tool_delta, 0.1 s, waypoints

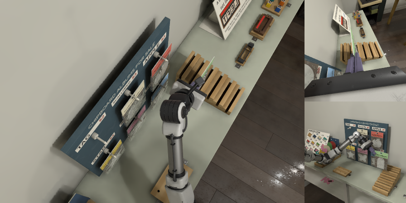R 159 908 433, 45 58 68, 83 0 -55, 1. Base. Camera 1162, 0 93 37, 100 0 0

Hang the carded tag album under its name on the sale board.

R459490383500500501499
